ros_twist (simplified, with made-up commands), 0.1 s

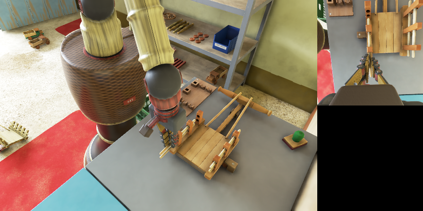R 543 -49 97, -3 16 -99, 98 20 1, 6. Base. Camera 856 -344 689, -56 43 -71, 61 79 0

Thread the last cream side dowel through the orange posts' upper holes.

twist: {linear: {x: 0.000, y: 0.000, z: 0.000}, angular: {x: 0.00, y: 0.00, z: 0.00}}
gripper: {position: 0.020}
cmd_vel: {linear: {x: 0.000, y: 0.000}, angular: {z: 0.00}}
